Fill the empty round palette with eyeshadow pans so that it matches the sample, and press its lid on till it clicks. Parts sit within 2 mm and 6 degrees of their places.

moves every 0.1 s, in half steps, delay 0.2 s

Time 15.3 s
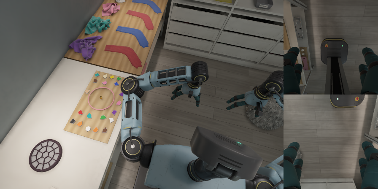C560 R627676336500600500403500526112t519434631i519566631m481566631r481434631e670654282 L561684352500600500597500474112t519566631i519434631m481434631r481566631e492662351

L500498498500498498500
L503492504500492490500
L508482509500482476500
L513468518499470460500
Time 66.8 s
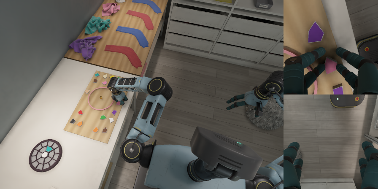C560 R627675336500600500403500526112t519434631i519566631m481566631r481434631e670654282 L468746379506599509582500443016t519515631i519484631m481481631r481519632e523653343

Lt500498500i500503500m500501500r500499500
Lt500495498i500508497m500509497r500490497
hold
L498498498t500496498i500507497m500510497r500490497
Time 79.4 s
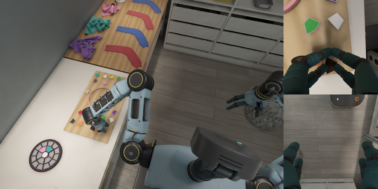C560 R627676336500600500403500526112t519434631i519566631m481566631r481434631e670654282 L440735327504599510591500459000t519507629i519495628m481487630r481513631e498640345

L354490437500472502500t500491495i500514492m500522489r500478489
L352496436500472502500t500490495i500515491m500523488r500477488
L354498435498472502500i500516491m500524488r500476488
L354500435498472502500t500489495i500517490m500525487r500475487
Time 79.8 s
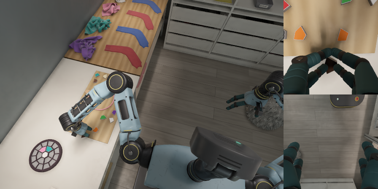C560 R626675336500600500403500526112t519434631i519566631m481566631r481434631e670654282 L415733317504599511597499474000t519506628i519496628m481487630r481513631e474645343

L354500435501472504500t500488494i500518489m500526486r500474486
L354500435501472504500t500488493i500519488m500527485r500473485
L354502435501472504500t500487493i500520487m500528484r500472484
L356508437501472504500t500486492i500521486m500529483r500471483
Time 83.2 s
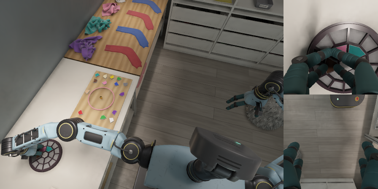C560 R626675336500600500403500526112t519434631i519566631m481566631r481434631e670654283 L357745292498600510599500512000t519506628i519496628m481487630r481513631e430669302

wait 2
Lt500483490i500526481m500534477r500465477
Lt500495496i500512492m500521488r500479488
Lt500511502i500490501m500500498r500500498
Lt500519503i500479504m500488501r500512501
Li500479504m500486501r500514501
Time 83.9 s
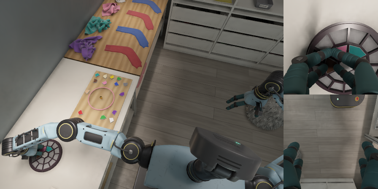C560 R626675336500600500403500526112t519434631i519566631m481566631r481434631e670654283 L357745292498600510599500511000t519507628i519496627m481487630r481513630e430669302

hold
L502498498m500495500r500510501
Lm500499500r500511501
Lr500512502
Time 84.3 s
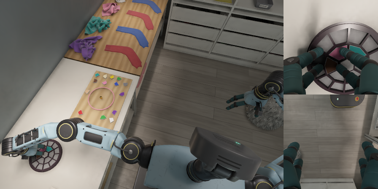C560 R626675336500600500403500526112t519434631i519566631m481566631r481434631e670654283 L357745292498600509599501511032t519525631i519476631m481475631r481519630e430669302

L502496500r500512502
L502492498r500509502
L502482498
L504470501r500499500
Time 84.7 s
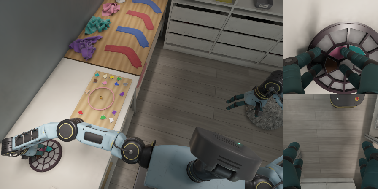C560 R627675336500600500403500526112t519434631i519566631m481566631r481434631e670654283 L357744292499600509599500511034t519525631i519475631m481474631r481529631e430669302

L514462510500504500500r500495499
L531460527500508500500r500494499
L556464549500516500500e537456581
L580470571500522498500
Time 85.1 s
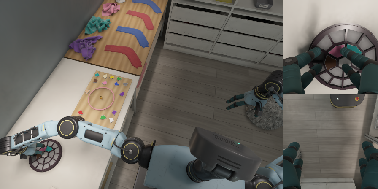C560 R626675336500600500403500526112t519434631i519566631m481566631r481434631e670654283 L358739293498600510599501510034t519525631i519475631m481474631r481529631e432666308

L602476589500528498500
L614484599500530498500
L621492604500532498500
L621496604499532496500
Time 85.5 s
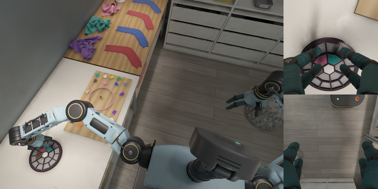C560 R626675336500600500403500526112t519434631i519566631m481566631r481434631e670654283 L373734306499599510600501497034t519525631i519475631m481474631r481526631e445656326

L621498604499534496500e604464568
L621500606499534496500e608462555
L621500606500534498500
L621498604500532498500
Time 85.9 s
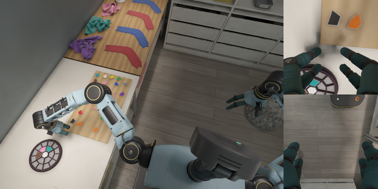C560 R626675336500600500403500526112t519434631i519566631m481566631r481434631e670654283 L394734325501600510597501477034t519525631i519475631m481474631r481526631e464649340

L621498604499532496500
L621498604499534496500
L621500604502534498500e604486511
L619500604502534498500e600488504
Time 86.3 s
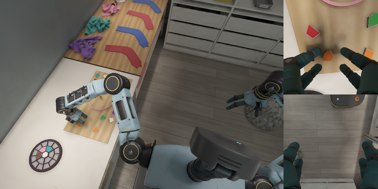C560 R627675336500600500403500526112t519434631i519566631m481566631r481434631e670654283 L415734344503600509591501458034t519525631i519475631m481474631r481526631e484645346

L619500604502532498500e595494499
L619498604500532498500e589502496
L618498602500532498500e582506493
L618500602500534498500e574510493
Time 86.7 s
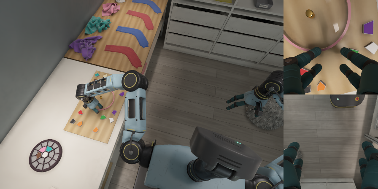C560 R627675336500600500403500526112t519434631i519566631m481566631r481434631e670654283 L436734363505600508580501440034t519525631i519475631m481474631r481526631e502644346

L618504602502534498500e564516492
L614508599502532498500e552522495
L604516591502528498500e538526497
L587522576502524498500
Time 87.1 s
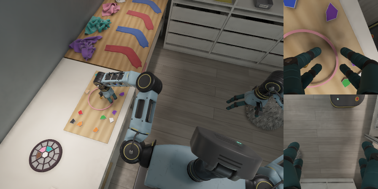C560 R627675336500600500403500526112t519434631i519566631m481566631r481434631e670654282 L457734382507600506566500425034t519525631i519475631m481474631r481526631e515647345

L563526554502518498500
L539528534
L517526515502506500500
L505522505502502500500
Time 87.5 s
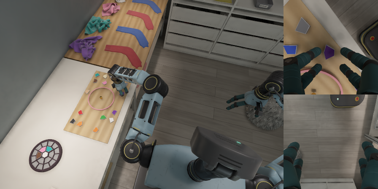C560 R627675336500600500403500526112t519434631i519566631m481566631r481434631e670654282 L472738395508600505555499417034t519525631i519475631m481474631r481526631e519651345

hold
hold
hold
hold
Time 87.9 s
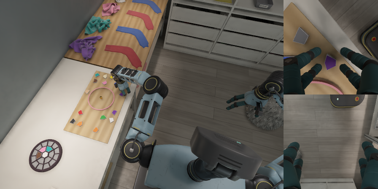C560 R627675336500600500403500526112t519434631i519566631m481566631r481434631e670654282 L473742396509599505554500416034t519525631i519475631m481474631r481526631e518653345

hold
hold
L498500498
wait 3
L497510496t500495500i500504500m500504500r500496500
L497520496
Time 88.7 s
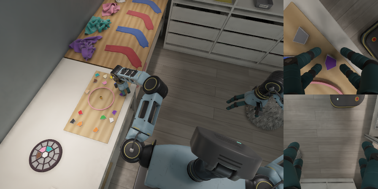C560 R627675336500600500403500526112t519434631i519566631m481566631r481434631e670654282 L473742396509599506554500416034t519525631i519475631m481474631r481526631e518653346

L497524496t500495500i500504500m500504500r500496500
L498518498t500495500i500504500m500504500r500496500
L498510498t500495500i500504500m500504500r500496500
Lt500495500i500504500m500504500r500496500
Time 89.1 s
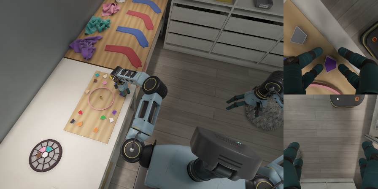C560 R627675336500600500403500526112t519434631i519566631m481566631r481434631e670654282 L473745396509599505554500416025t519520631i519479631m481478631r481522631e518655346

Lt500495500i500504500m500504500r500496500
Lt500495500i500504500m500499500r500501500
L500500498t500496500i500504500
Lt500497500i500504500
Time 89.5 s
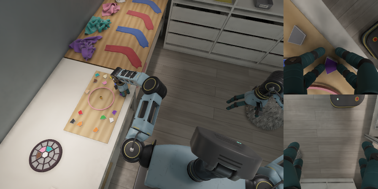C560 R627675336500600500403500526112t519434631i519566631m481566631r481434631e670654282 L473746396509599506554500416014t519514631i519483631m481481631r481519631e517656346

Li500504500
Lt500501500i500502500
Lt500495498i500507498m500509498r500491498
L500498498i500506498
L500494498i500505498
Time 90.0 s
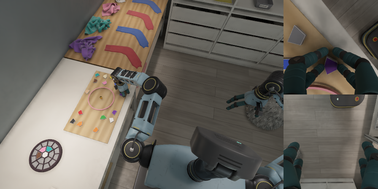C560 R627675336500600500403500526112t519434631i519566631m481566631r481434631e670654282 L473746396509599506554500416005t519510631i519489631m481480631r481520631e517656346

L500490498i500503498m500507498
L500480498t500497499i500505498m500506498r500494498
L497470496500498500500t500496499i500506498m500506498r500494498
L490460490500492500500t500495498i500507497m500508497r500493497e501474494
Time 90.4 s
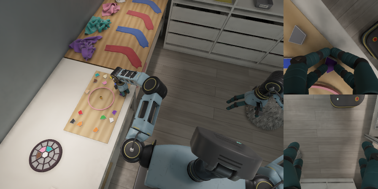C560 R627675336500600500403500526112t519434631i519566631m481566631r481434631e670654282 L473744396509599506554500416000t519506629i519493629m481487630r481514629e518655346

L480454477500482500500t500495498i500508497m500509497r500491497
L456456457500462500500t500494497i500509496m500510496r500490496
L434460437500444500500t500493497i500510495m500511495r500489495
L411470415500426500500i500511495m500513495r500488495
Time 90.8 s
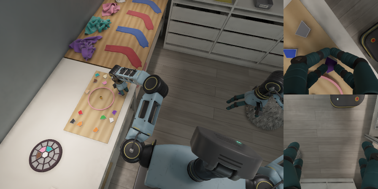C560 R627675336500600500403500526112t519434631i519566631m481566631r481434631e670654282 L469737392508599507563500422000t519505629i519493629m481487630r481514630e518649345

L398480401500414500500t500492496i500512494m500514494r500486494e470478501
L391490394500408500500t500491496i500513493m500515493r500485494e456484506
L388496390498406500500t500491495i500514492m500516492r500484493e447490510
L386498387498406500500t500490495i500515492m500518492r500483492
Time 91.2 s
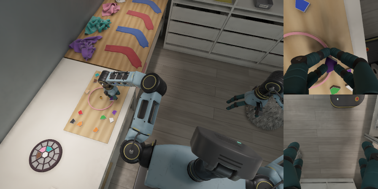C560 R627675336500600500403500526112t519434631i519566631m481566631r481434631e670654282 L452733376504599511592500462000t519505629i519493629m481487630r481514630e514645344

L385500385498406500500i500516491m500519491r500481491
L387500382498406500500t500489494i500518490m500520490
L387500381500406500500t500488494m500521490r500479490e416512509
L388500378498406502500t500487493i500520489m500522489r500478489e409514504
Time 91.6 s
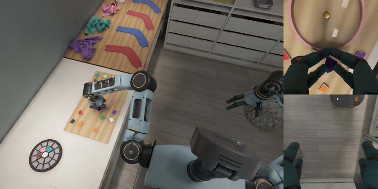C560 R627675336500600500403500526112t519434631i519566631m481566631r481434631e670654282 L432733357499599511598499519000t519504629i519494629m481487630r481514630e501645347

L388500376498406502500i500521488m500523488r500477488e400518498
L389500374498406502500e397524492
L391500374498406502500i500520488e394528485
L393500371498406502500
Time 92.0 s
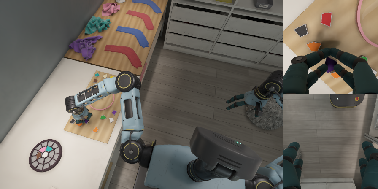C560 R627675336500600500403500526112t519434631i519566631m481566631r481434631e670654282 L412733335493599508571499570000t519504629i519494629m481487630r481514630e484648347

L395500371498406500500
L395498369498406502500
L397498370498406502500
L399502370498406502500
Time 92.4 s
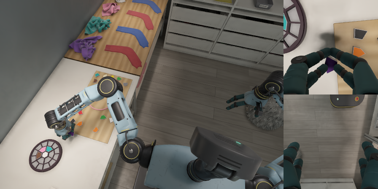C560 R626675336500600500403500526112t519434631i519566631m481566631r481434631e670654282 L393733312491600503521499598000t519504629i519494629m481487630r481514630e464654341

L405508371500408502500
L413516380500414502500m500522488r500478489
L426522394499424504500
L445528421499444504500
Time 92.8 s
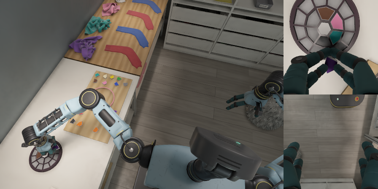C560 R626675336500600500403500526112t519434631i519566631m481566631r481434631e670654282 L376735290492600497465500594000t519504629i519494629m481487630r481514630e445661328

L464532448499462504500
L481530473
L492526489500492502500
hold
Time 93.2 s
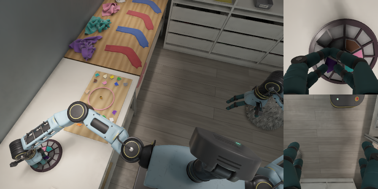C560 R626675336500600500403500526112t519434631i519566631m481566631r481434631e670654282 L368740279492600494440500580000t519504629i519494629m481487630r481514630e437666318

L500506498
hold
hold
hold
hold
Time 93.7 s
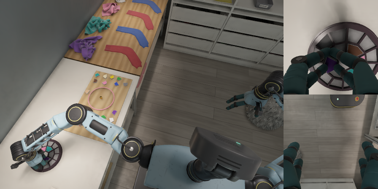C560 R626675336500600500403500526112t519434631i519566631m481566631r481434631e670654283 L368742279492599494440500580000t519504629i519494629m481487630r481514630e437666317

L504500497
L504502497
L504504499
L502506500
L500508498
L500508498
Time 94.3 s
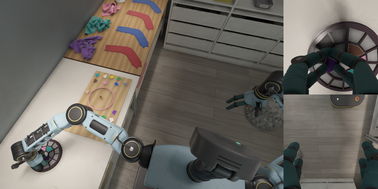C560 R626675336500600500403500526112t519434631i519566631m481566631r481434631e670654283 L368743279492599494440500580000t519504629i519494629m481487630r481514630e437666317

L502508498
hold
L502502498
hold
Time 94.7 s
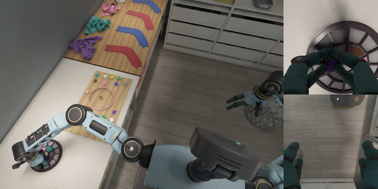C560 R626675336500600500403500526112t519434631i519566631m481566631r481434631e670654283 L368745279492599494440500580000t519504629i519494629m481487630r481514630e436666317

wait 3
Lt500490494i500517490m500520490r500480490
Lt500502499i500503497m500508496r500492496
Lt500516502i500487502m500493501r500506501
Lt500520502i500481502m500488501r500512501
Li500482503m500486502r500514502
Lm500491501r500509501
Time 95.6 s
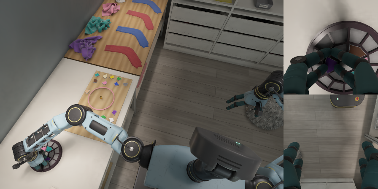C560 R626675336500600500403500526112t519434631i519566631m481566631r481434631e670654283 L368745279492599494440500580007t519513630i519489629m481485630r481515630e436667316

Lm500497501r500509502
Lr500509501
L500498500r500510502
L500496500r500511502
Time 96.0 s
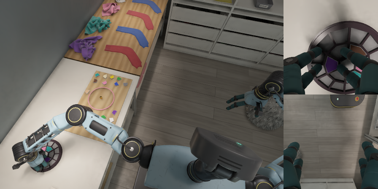C560 R627675336500600500403500526112t519434631i519566631m481566631r481434631e670654283 L368745278492599494440500580034t519525631i519475631m481474631r481520630e436666316

L500490500r500511502
L500480498
L505468503r500499500
L511462514r500496500
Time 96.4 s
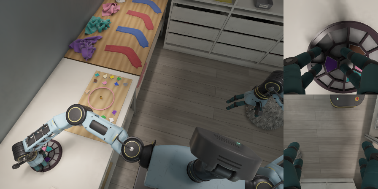C560 R626675336500600500403500526112t519434631i519566631m481566631r481434631e670654283 L368744279492599494440500580034t519525631i519475631m481475632r481530632e437666317

L525462534r500495500e525478536
L539466558e540474554
L556472583500498498500
L568478603500498498500
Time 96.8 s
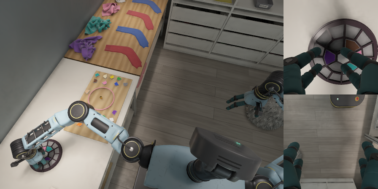C560 R626675336500600500403500526112t519434631i519566631m481566631r481434631e670655283 L370738283491599494440499580034t519525631i519475631m481475632r481527632e441663323

L576488614
L579494618500498498500
L579500618500496498500
L579504618e595488554
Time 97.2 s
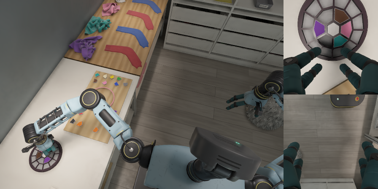C560 R626675336500600500403500526112t519434631i519566631m481566631r481434631e670654283 L382734301491599494439499579034t519525631i519475631m481475632r481526632e456659337

L576510612
L570516603500498498500
L556522583
L539528558
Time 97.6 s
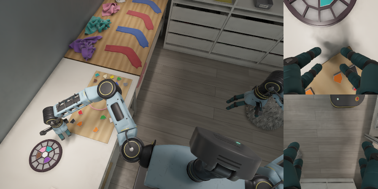C560 R626675336500600500403500526112t519434631i519566631m481566631r481434631e670654283 L395735322491599493438500578034t519525631i519475631m481475632r481526632e472658346

L525530534
L511526514
L503520504
hold
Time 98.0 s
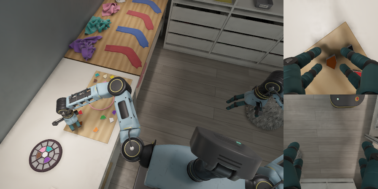C560 R626675336500600500403500526112t519434631i519566631m481566631r481434631e670654282 L402740333492599493437500578034t519525631i519475631m481475632r481526632e478661348

hold
hold
hold
L504508497502498500500t500496501i500505500m500506500r500494500
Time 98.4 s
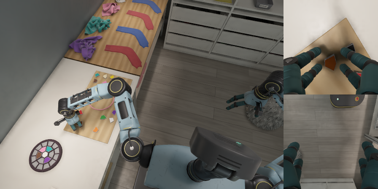C560 R626675336500600500403500526112t519434631i519566631m481566631r481434631e670654282 L402742333492599493437500578034t519525631i519475631m481475632r481526632e478662348

L504518499
L504522499t500495500i500505500m500506499r500493499
L502518500t500494500i500505500m500506500r500493500
L500510498500500502500t500494500i500505500m500506500r500494500
L500502498t500494500i500505500m500505500r500494500
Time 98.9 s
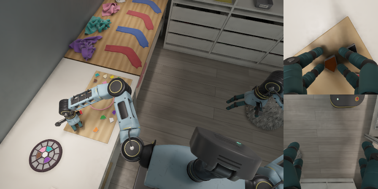C560 R626675336500600500403500526112t519434631i519566631m481566631r481434631e670654282 L403745333492600494437500577025t519521631i519480631m481481631r481520631e477663348

Lt500494500i500505500m500500499r500500499
L500502498t500494500i500505500r500500499
Li500505500m500500499
Lt500496498i500506498m500508498r500491498
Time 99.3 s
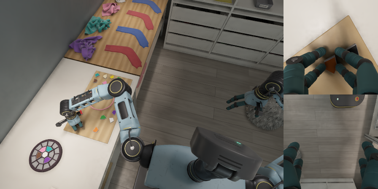C560 R627675336500600500403500526112t519434631i519566631m481566631r481434631e670654282 L403746333491599494436499577012t519513631i519485631m481482631r481518632e477663348

Lt500496497i500507497m500511497r500489497
Li500505497
Lt500497499i500505498m500510497r500489497
L500502498i500504498m500509497r500490497
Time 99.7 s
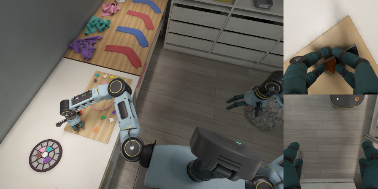C560 R627675336500600500403500526112t519434631i519566631m481566631r481434631e670654283 L403745333491599494436499577000t519507629i519492629m481486630r481514630e477663348

L500498498t500497499i500505498m500510497r500489496
L500492498t500496498i500506497m500512496r500488495e502490500
L500480498t500496498i500507497m500513495r500487495
L500468498t500495498i500508496m500514494r500486494
L497460492500508500500i500509495m500516493r500484493
